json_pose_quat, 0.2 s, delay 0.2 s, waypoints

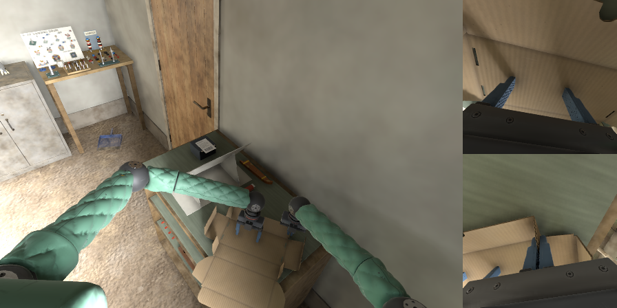R 878 -138 62, 5 1 -100, 18 -98 -1, 2. L 776 25 29, -21 -4 -98, 18 -98 0, 89. Base. Camera 166 -212 1135, 64 36 -68, 53 -85 4
{"right": {"position": [0.878, -0.138, 0.062], "rotation": [0.005, -0.995, -0.092, -0.025], "gripper": 0.002}, "left": {"position": [0.776, 0.025, 0.029], "rotation": [0.010, 0.990, 0.089, -0.108], "gripper": 0.089}, "base": [0.000, 0.000, 0.000]}

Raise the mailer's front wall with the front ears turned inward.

{"right": {"position": [0.853, -0.145, 0.053], "rotation": [0.015, -0.981, -0.090, -0.172], "gripper": 0.000}, "left": {"position": [0.776, 0.026, 0.022], "rotation": [0.011, 0.990, 0.091, -0.105]}}
